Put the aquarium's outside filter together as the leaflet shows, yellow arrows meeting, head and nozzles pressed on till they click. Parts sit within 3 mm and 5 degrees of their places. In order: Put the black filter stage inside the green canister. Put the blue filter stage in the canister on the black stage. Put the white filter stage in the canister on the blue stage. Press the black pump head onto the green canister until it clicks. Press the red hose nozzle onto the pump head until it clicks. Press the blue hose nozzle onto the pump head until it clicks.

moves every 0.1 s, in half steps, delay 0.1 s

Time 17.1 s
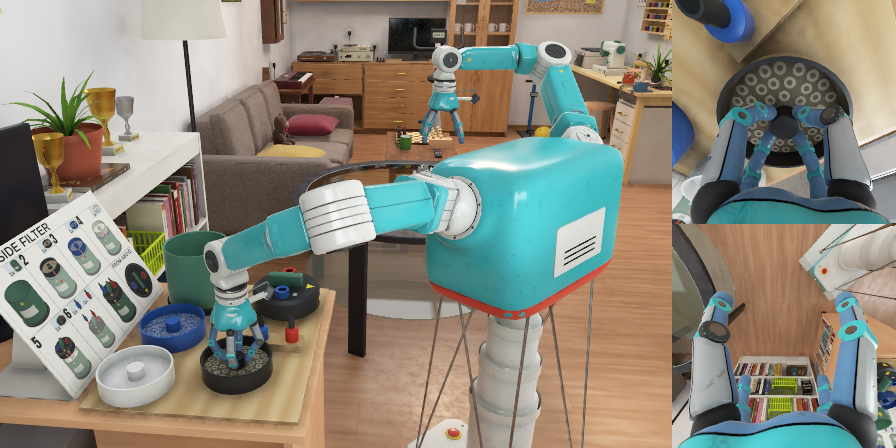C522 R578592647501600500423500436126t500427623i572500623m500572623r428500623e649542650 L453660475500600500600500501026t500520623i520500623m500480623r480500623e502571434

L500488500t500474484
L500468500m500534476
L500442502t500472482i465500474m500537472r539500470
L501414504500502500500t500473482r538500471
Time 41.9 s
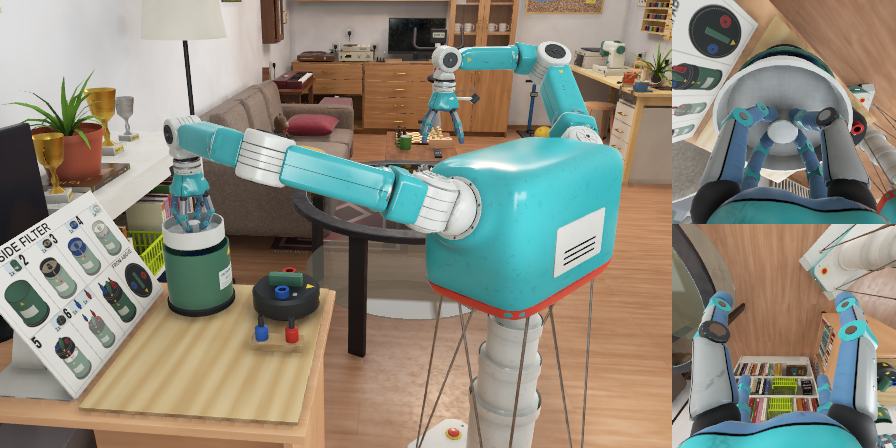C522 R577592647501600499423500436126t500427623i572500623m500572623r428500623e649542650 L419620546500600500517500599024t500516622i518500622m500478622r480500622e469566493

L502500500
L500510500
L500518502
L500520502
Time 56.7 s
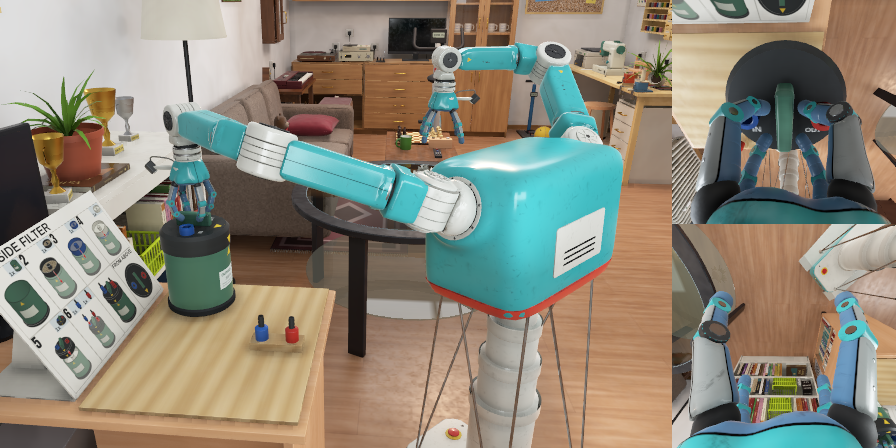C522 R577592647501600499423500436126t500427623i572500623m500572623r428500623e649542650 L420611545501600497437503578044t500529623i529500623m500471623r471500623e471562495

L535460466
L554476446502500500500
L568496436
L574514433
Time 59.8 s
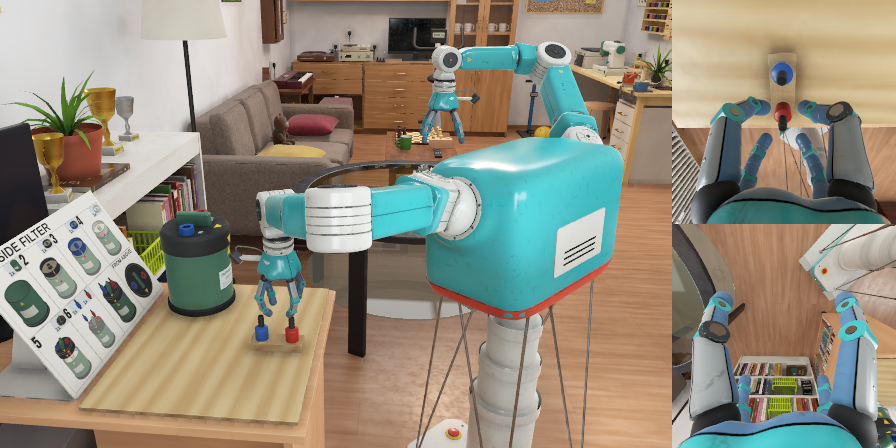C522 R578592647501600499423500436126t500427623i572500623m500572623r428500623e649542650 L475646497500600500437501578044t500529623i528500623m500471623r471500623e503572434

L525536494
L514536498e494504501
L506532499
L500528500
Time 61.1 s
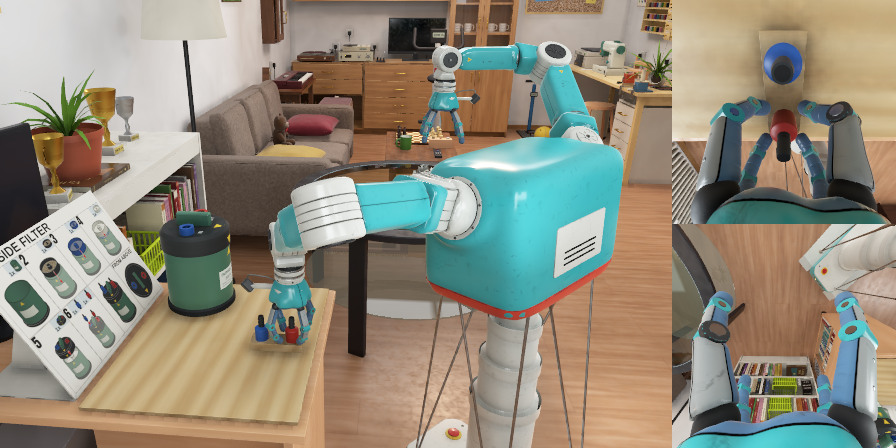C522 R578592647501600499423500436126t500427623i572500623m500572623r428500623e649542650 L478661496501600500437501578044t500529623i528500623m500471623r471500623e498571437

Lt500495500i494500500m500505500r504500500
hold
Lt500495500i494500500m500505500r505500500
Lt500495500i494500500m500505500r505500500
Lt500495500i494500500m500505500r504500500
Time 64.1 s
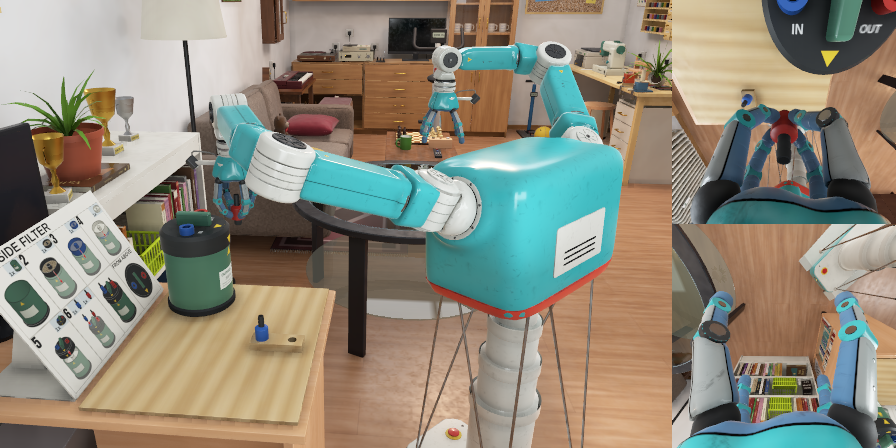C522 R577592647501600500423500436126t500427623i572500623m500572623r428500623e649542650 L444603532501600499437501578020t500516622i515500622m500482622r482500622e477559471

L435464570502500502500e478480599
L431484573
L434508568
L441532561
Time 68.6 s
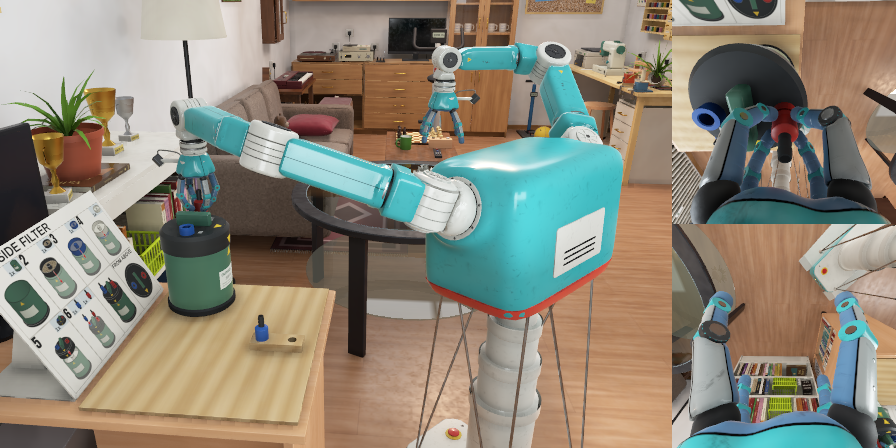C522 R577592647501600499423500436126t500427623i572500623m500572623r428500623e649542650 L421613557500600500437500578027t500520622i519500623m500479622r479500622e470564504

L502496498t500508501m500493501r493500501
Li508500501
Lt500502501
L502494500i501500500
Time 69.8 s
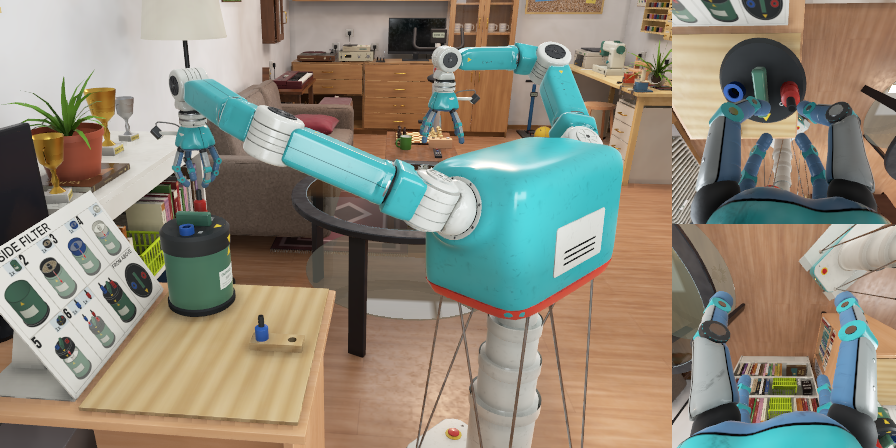C522 R577592647501600499423500436126t500427623i572500623m500572623r428500623e649542650 L424594552500600500437500578043t500528623i529500623m500471623r472500623e473557496

L556516411
L556532413
L553544416
L549552419
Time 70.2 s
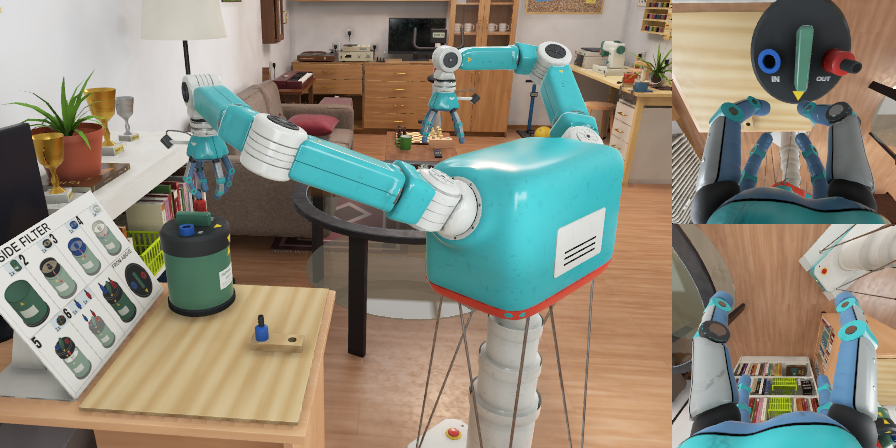C522 R577592647501600499423500436126t500427623i572500623m500572623r428500623e649542650 L436599533500600500437499578043t500528623i529500623m500471623r472500623e477559470

L548560425
L546566427
L541572432
L538576437
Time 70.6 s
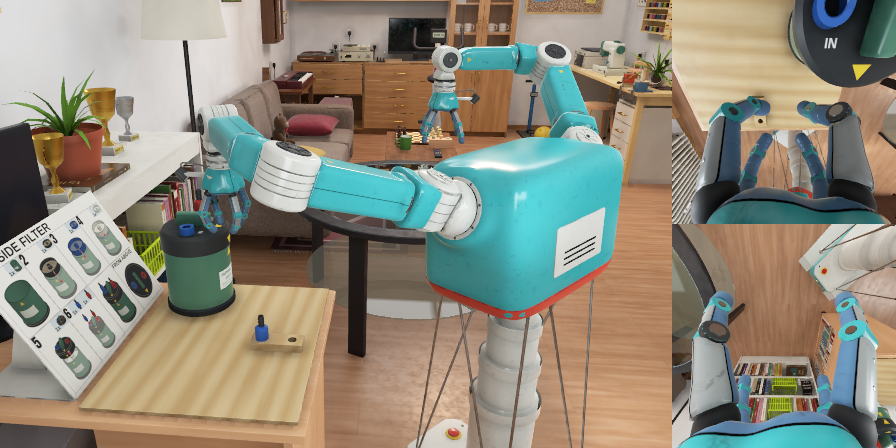C522 R577592647501600499423500436126t500427623i572500623m500572623r428500623e649542650 L446614516500600500437500578043t500528623i529500623m500471623r472500623e485566452

L535582443
L534586448
L528586453e528518465
L524580459e522516474
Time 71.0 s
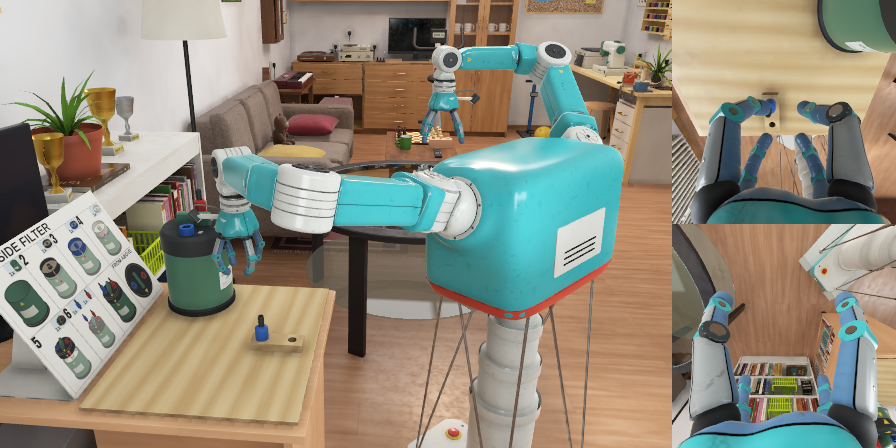C522 R578591647501600499423500436126t500427623i572500623m500572623r428500623e649542650 L453632504500600500437500578043t500528623i529500623m500471623r472500623e492569442

L518562473
L513542482498500500500
L507518491
hold
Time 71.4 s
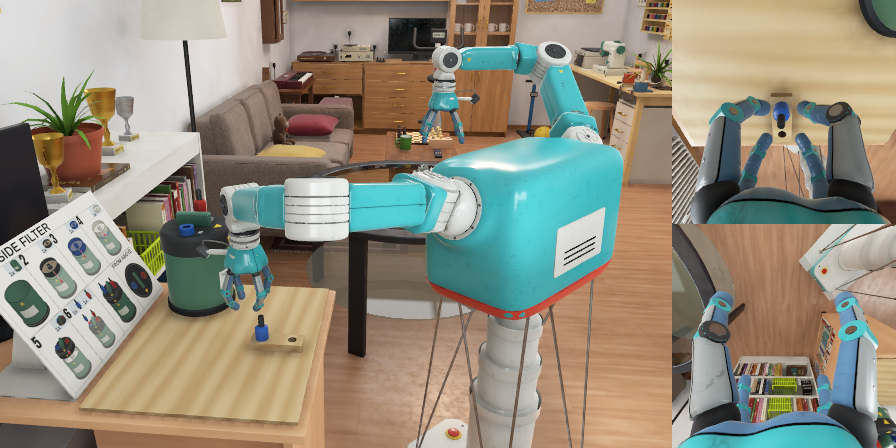C522 R578592647501600499423500436126t500427623i572500623m500572623r428500623e649542650 L457645499500600500437500578043t500528623i529500623m500471623r472500623e494570440

hold
hold
L500498500
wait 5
L500498500
hold
hold
L514504498
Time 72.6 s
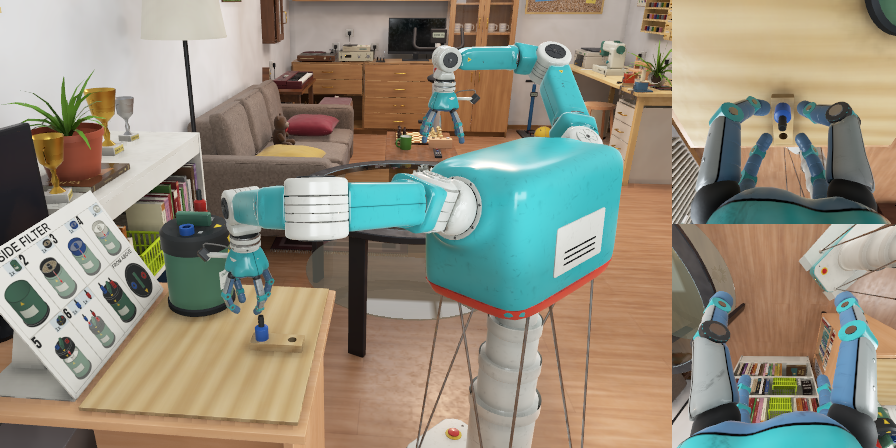C522 R578592647501600499423500436126t500427623i572500623m500572623r428500623e649542650 L457645499500600500437500578043t500528623i529500623m500471623r472500623e494570440

L526514496
L527526493
L523536494
L514536498
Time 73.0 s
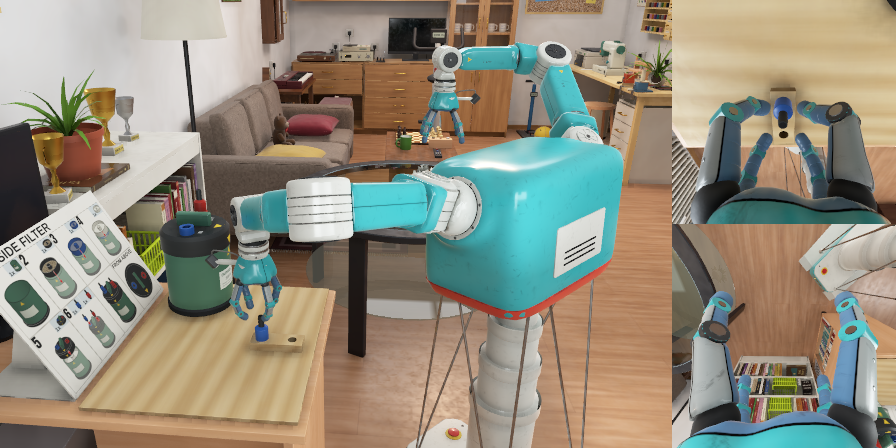C522 R578591647501600500423500436126t500427623i572500623m500572623r428500623e649542650 L462651498500600500437500578043t500528623i529500623m500471623r472500623e495570439

L506530499
L500528500
L500526500
L500524500
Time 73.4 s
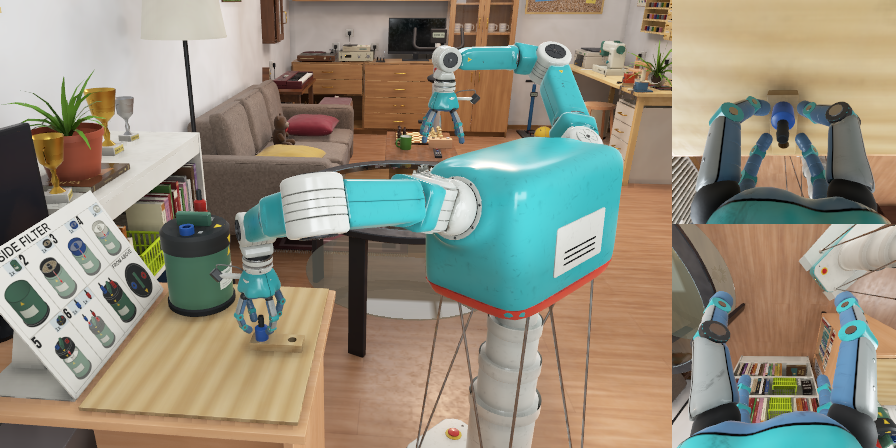C522 R578592647501600500423500436126t500427623i572500623m500572623r428500623e649542650 L463658498500600500437501578043t500528623i529500623m500471623r472500623e493570442

L500520498
L502512498
hold
hold
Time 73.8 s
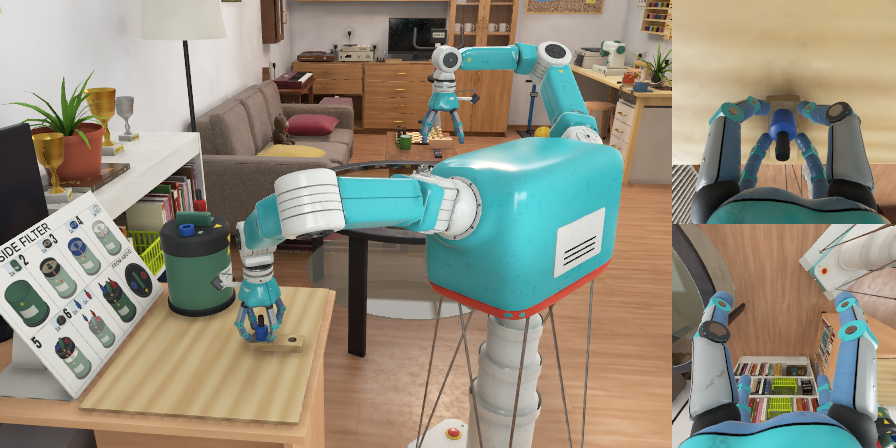C522 R578592647501600500423500436126t500427623i572500623m500572623r428500623e649542650 L463661498500600500437500578043t500528623i529500623m500471623r472500623e491570443

hold
Lt500495500i496500500m500504500r504500500
hold
Lt500495500i496500500m500504500
Lt500495500i496500500m500505500r504500500
Lt500495500i496500500r504500500
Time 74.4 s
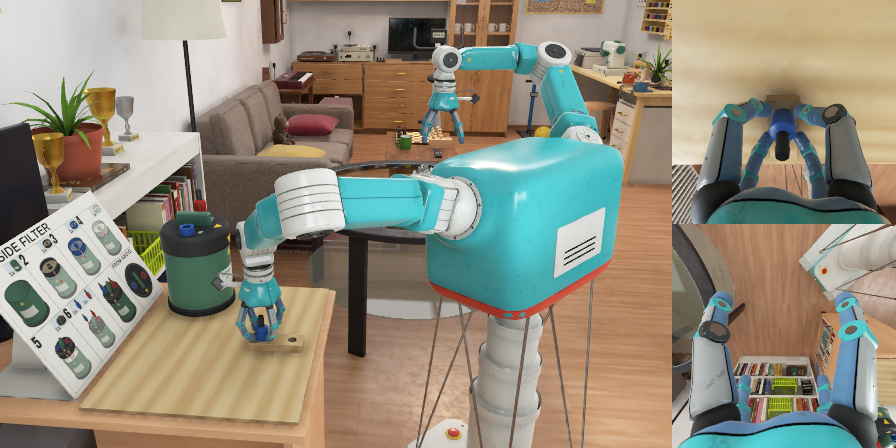C522 R578592647501600500423500436126t500427623i572500623m500572623r428500623e649542650 L463661498500600500437500578034t500523623i525500623m500475623r475500623e491570443

Lt500495500i496500500m500505500
Lt500495500i496500500m500505500r504500500
Lt500495500i496500500m500505500r504500500
Lt500500499i495500500m500499500r504500500
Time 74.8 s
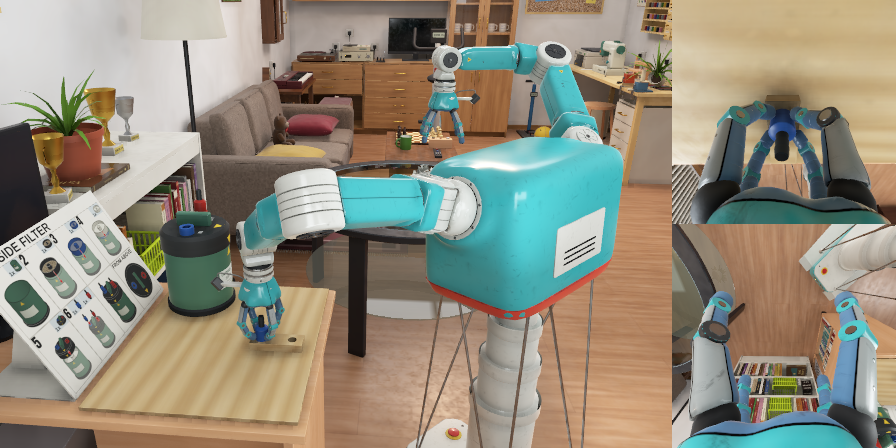C522 R578592647501600500423500436126t500427623i572500623m500572623r428500623e649542650 L463661498500600500437500578025t500518624i521500623m500479623r479500623e492570443

Lt500500499i501500500m500500499r504500500
Li501500499r504500500
Lt500485493i481500490m500520490r517500491
Lt500476486i467500479m500533479r529500480
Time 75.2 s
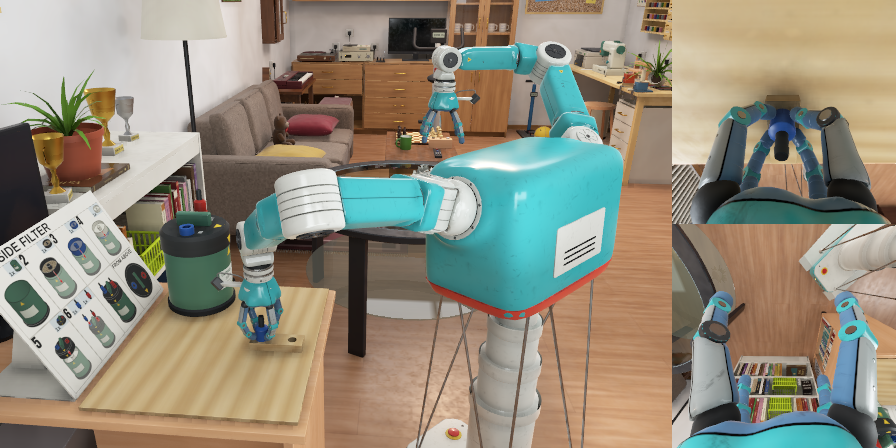C522 R578592647501600499423500436126t500427623i572500623m500572623r428500623e649542650 L463661498500600500437500578023t500517623i520500622m500480623r483500623e492570443

Lt500475484i465500476m500535476r532500476
L500490500m500534477r531500477
L500478500i467500477
L496460503
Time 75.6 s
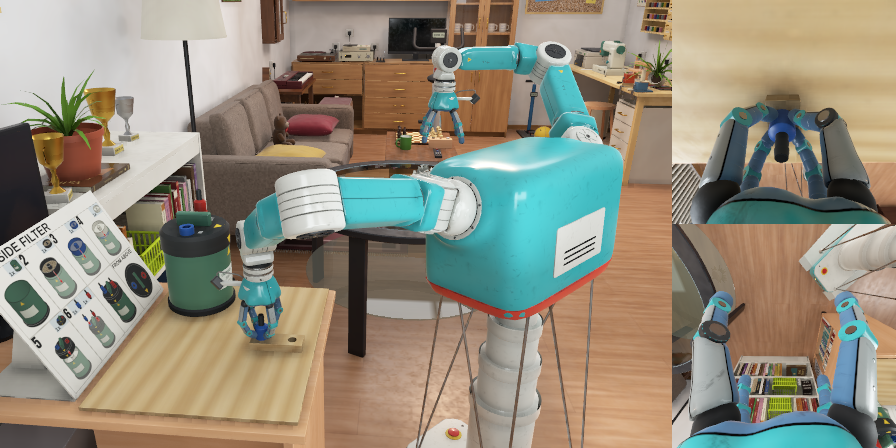C522 R577592647501600499423500436126t500427623i572500623m500572623r428500623e649542650 L462659498500600500437500578021t500516622i518500622m500481622r484500622e492570442

L489444508e510508488
L479430518
L464418528
L455410536
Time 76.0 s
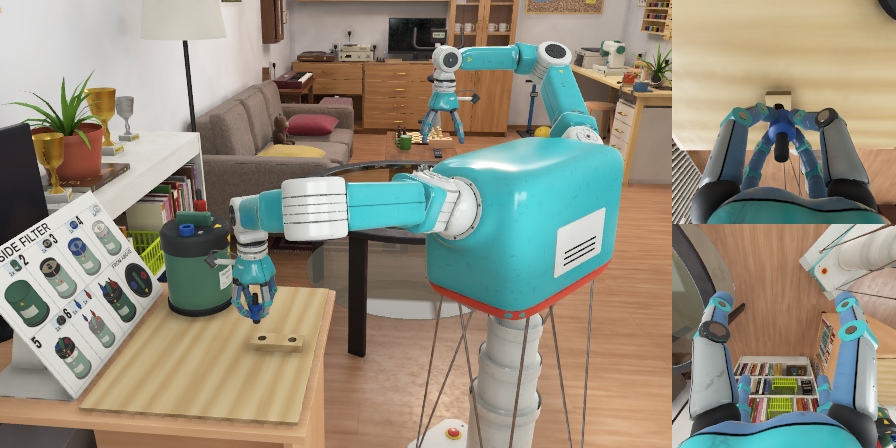C522 R578591647501600500423500436126t500427623i572500623m500572623r428500623e649542650 L458645502500600500437500578021t500516622i518500622m500481622r484500622e493570442

L452408541
L450408541
L448412541
L445414546
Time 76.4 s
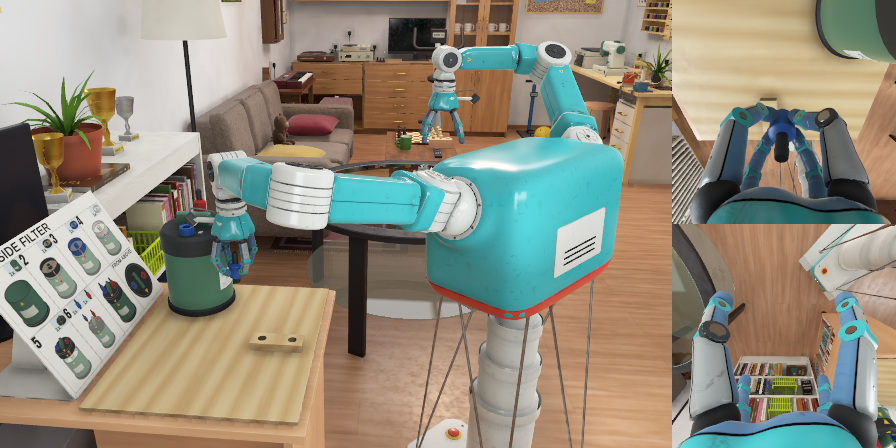C522 R578591647501600500423500436126t500427623i572500623m500572623r428500623e649542650 L446625511500600500437500578021t500516622i518500622m500481622r484500622e486567450

L443418548
L439424549
L434430552
L432444554t500475483i465500475m501535475r533500474e468476589
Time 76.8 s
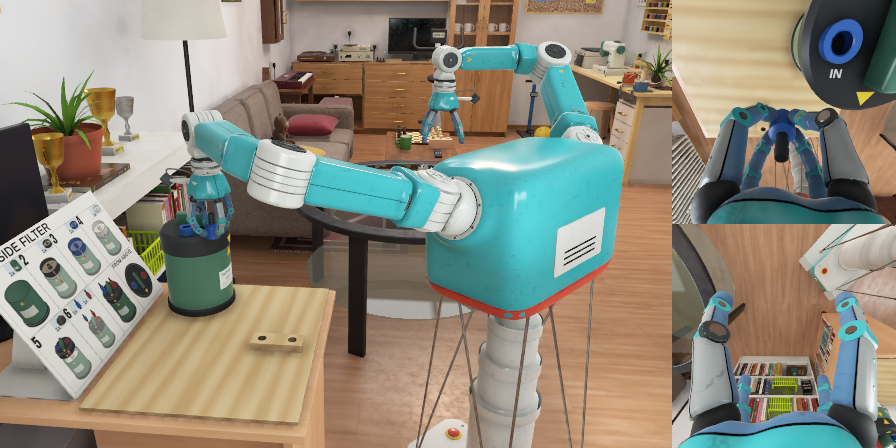C522 R578591647500600500423500436126t500427623i572500623m500572623r428500623e649542650 L432609522500600500437501578021t500516622i518500622m500481622r484500622e478562466

L430464556m501535475e472480596
L439484549t500472480i462500470m501538471r536500470e478492585
L457504534t500470477i459500465m501541466r538500465e484502562
L476510516t500469475i458500462m501542463r539500462
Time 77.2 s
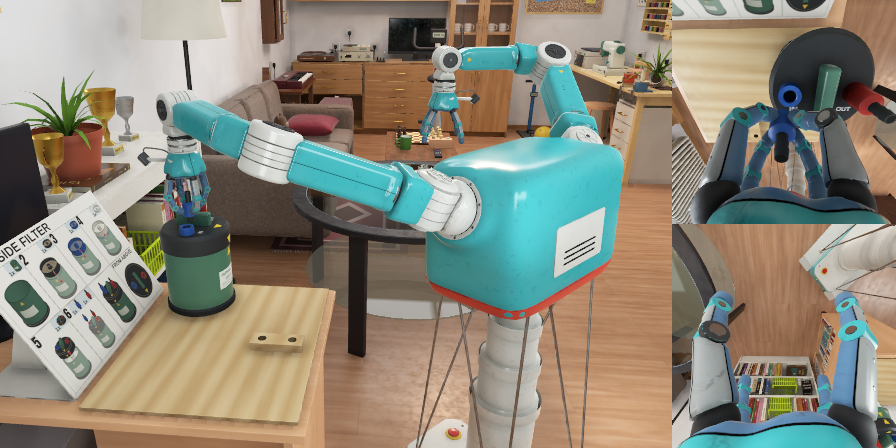C522 R577592647501600499423500436126t500427623i572500623m500572623r428500623e649542650 L420605533501600499437501578020t500515622i518500622m500481622r484500622e473560484

L492504503t500473481i463500471m501538472r535500471
Lt500477485i467500477m501533478r531500477
L500498498m501533478
L500498500m501533478
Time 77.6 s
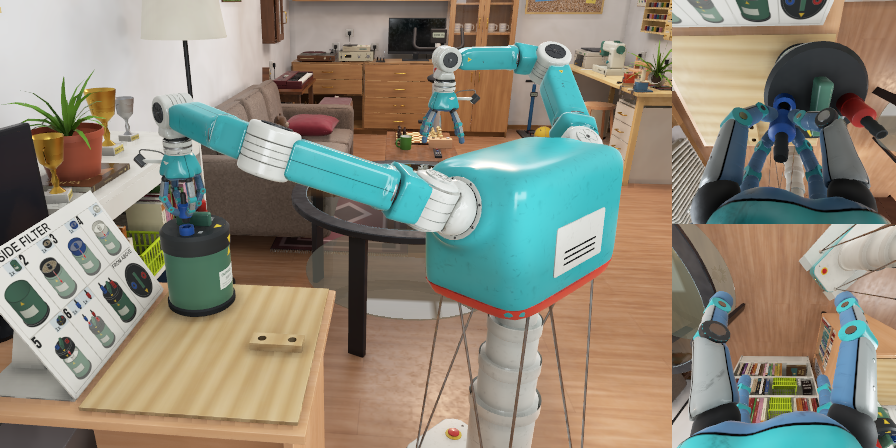C522 R578591647501600499423500436126t500427623i572500623m500572623r428500623e649542650 L418606534500600499437500578021t500515622i518500622m500481622r484500622e472560485

hold
Lm501533478
Lm501533478
Lm501533478
L502502498m501533478
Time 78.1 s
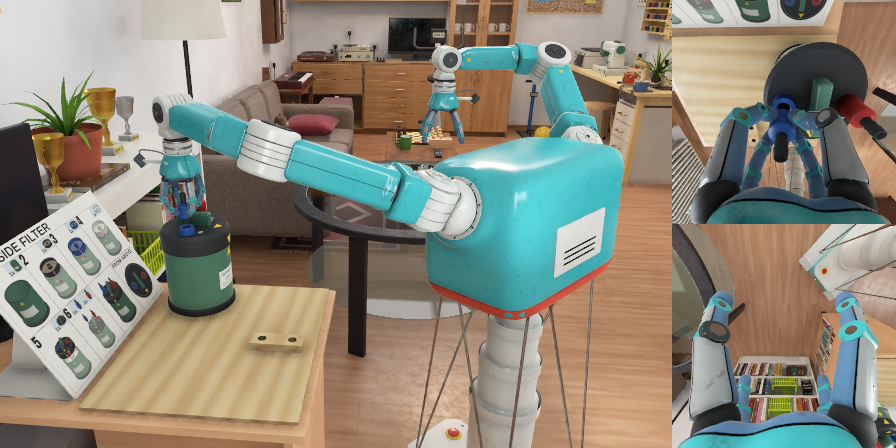C522 R577592647501600499423500436126t500427623i572500623m500572623r428500623e649542650 L418606534500600499437500578021t500515622i518500622m500481622r484500622e472560486

L502510500m501533478
L502516500m502533478
L502518500m502533478
L502518500m502533478
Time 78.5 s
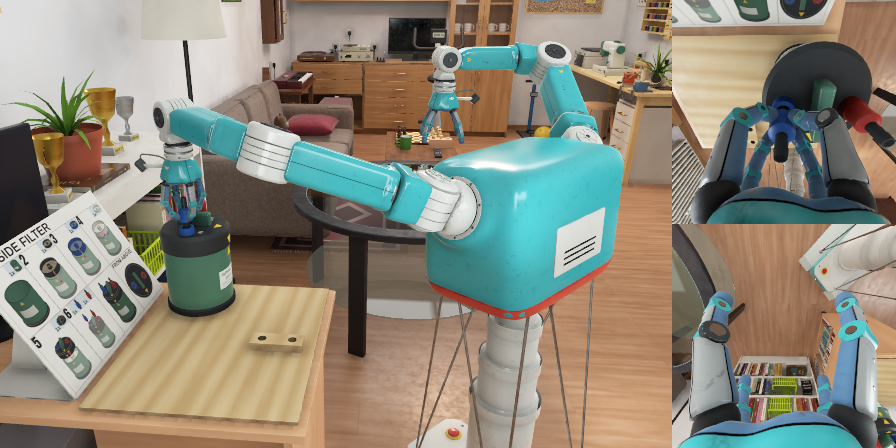C522 R577592647501600499423500436126t500427623i572500623m500572623r428500623e649542650 L418610534500600500437500578021t500515622i518500622m500481622r484500622e472561485

L502520498m502533478
L502522498t500474482i463500472m502537473r534500472
L502524498t500471479i460500467m501540468r537500467
L502524498500500498500t500469476i458500462m501542463r539500462
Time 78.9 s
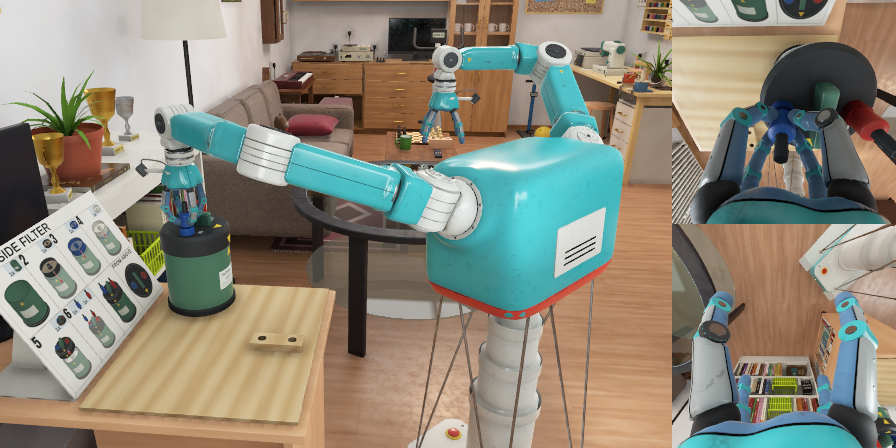C522 R578592647500600499423500436126t500427623i572500623m500572623r428500623e649542650 L418613534499600500437499578020t500515622i518500622m500481622r484500621e472562484

L502518498t500469475m500542462r539500464
hold
Li458500463m500542463
hold
L502510498
L502500498
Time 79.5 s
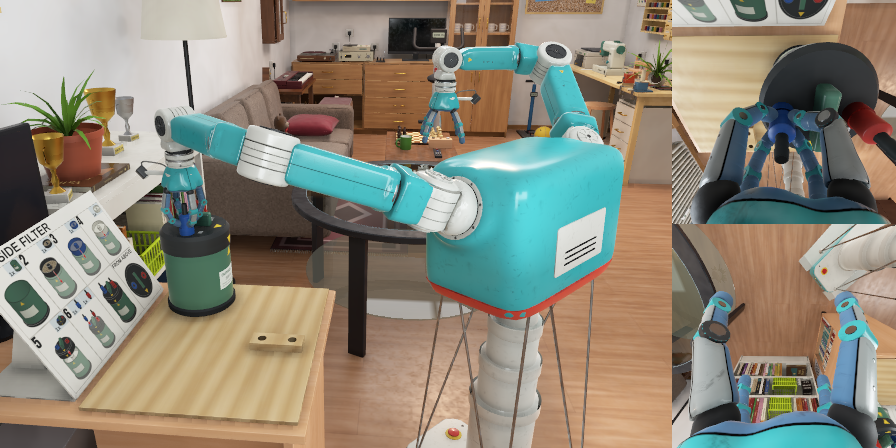C522 R578592647500600499423500436126t500427623i572500623m500572623r428500623e649542650 L418613534499600500437499578020t500515622i518500622m500482622r484500621e472563484

L502494498
hold
Lt500470478i460500467m500540467r537500468
Lt500473481i463500471m500538471r534500472
Lt500472480i462500470m500538470r535500471
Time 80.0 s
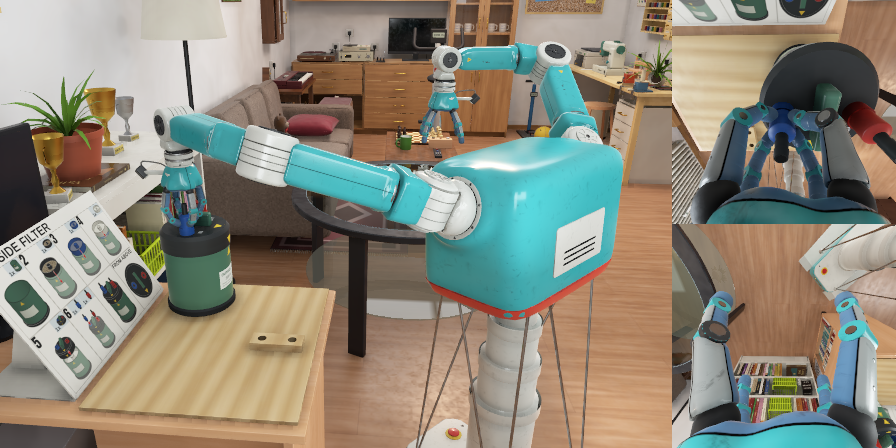C522 R577591647501600499423500436126t500427623i572500623m500572623r428500623e649542650 L418613534500600500437500578020t500515622i518500622m500481622r484500621e472562485

Lt500485492i478500488m500522488r521500488
Lt500499500i499500500m500501500r501500500
Lt500501500i501500500m500499500r499500500
Lt500502500i502500500m500498500r498500500
Lt500503499i503500499m500497499r497500499
Lt500509500i507500500m500492500r492500500
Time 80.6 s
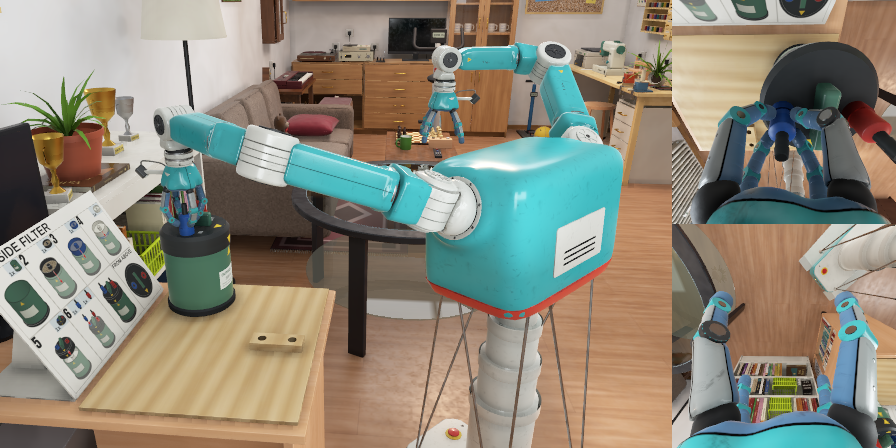C522 R577592647501600499423500436126t500427623i572500623m500572623r428500623e649542650 L418613534500600500437500578027t500519623i521500623m500479622r481500622e472562485

Lt500518499i517500500m500483500r483500500
Lt500517500i515500501m500486501r483500501
hold
Lm500496500
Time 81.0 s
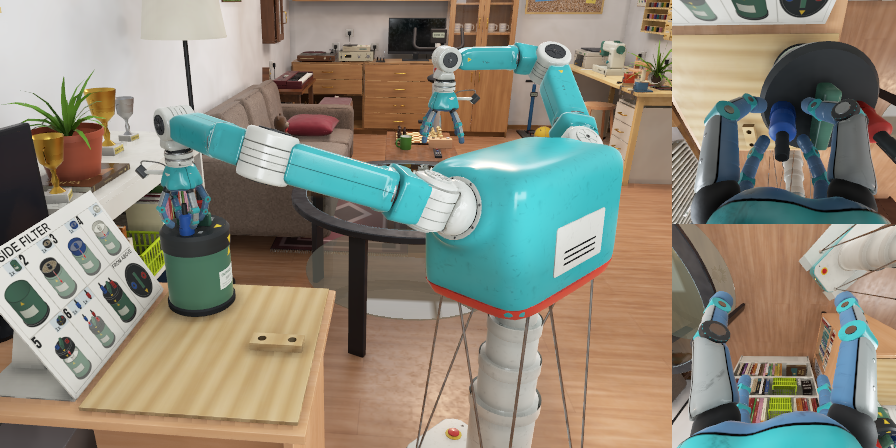C522 R577592647501600499423500436126t500427623i572500623m500572623r428500623e649542650 L418613534500600500437500578059t500537622i536500623m500464623r465500623e472562485

Lm500498500
Lt500500501
L502488500
L502472500
L502450498
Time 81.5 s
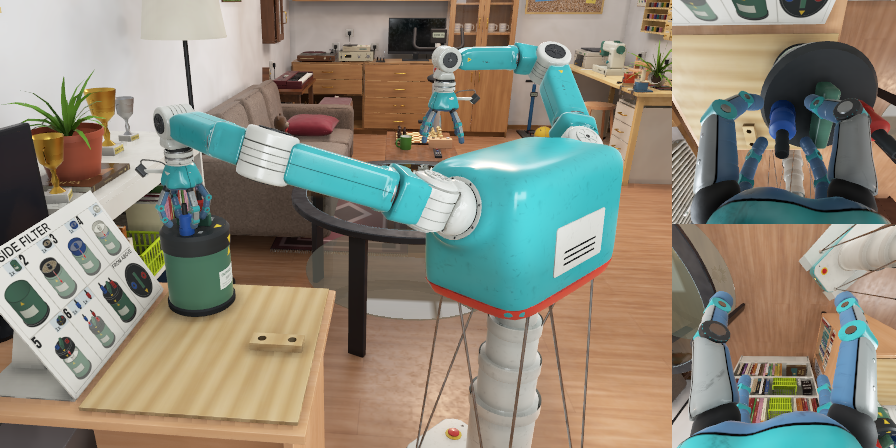C522 R577592647501600499423500436126t500427623i572500623m500572623r428500623e649542650 L419610534500600500437500578061t500538623i537500623m500463623r463500623e472562485

L504430497
L517426493
L540432487
L565444479
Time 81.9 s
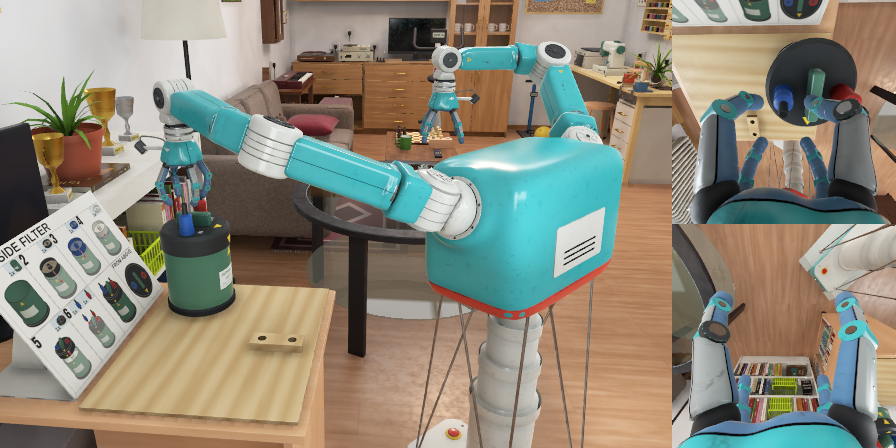C522 R577592647501600499423500436126t500427623i572500623m500572623r428500623e649542650 L423596533500600500437500578061t500538623i537500623m500463623r463500623e474557483

L585456473
L593470472
L593480472
L579488476
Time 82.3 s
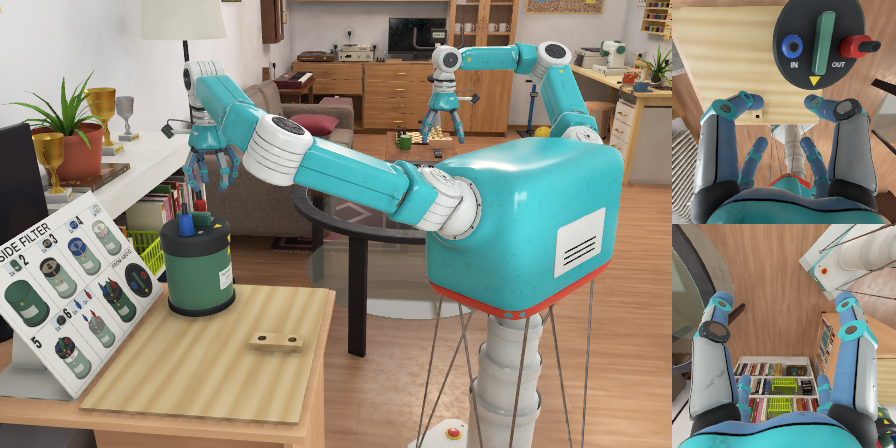C522 R578592647501600499423500436126t500427623i572500623m500572623r428500623e649542650 L441589528499600500437500578061t500538623i537500623m500463623r463500623e479557469

L558494482
L533498490
L513498496
hold
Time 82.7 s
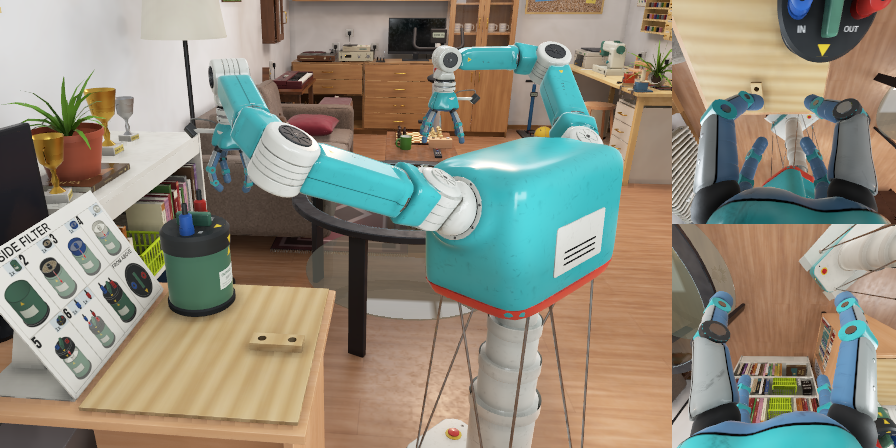C522 R577592647501600499423500436126t500427623i572500623m500572623r428500623e649542650 L450588525500600500437500578061t500538623i537500623m500463623r463500623e480558464

hold
hold
hold
hold
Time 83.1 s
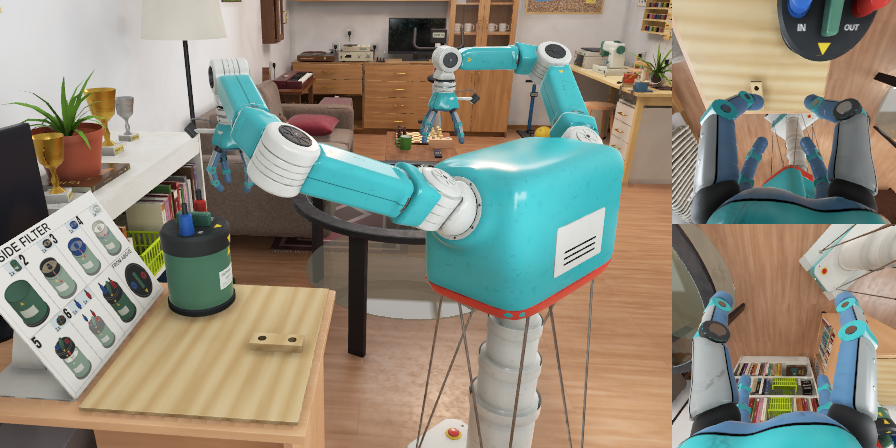C522 R578592647501600499423500436126t500427623i572500623m500572623r428500623e649542650 L450588525500600500437500578061t500538623i537500623m500463623r463500623e480558464

hold
hold
hold
hold
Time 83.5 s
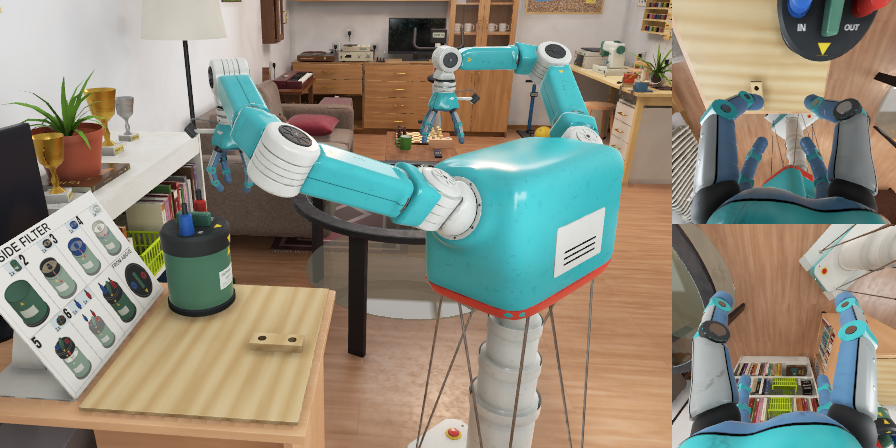C522 R578592647501600499423500436126t500427623i572500623m500572623r428500623e649542650 L450588525500600500437500578061t500538623i537500623m500463623r463500623e480558464

done
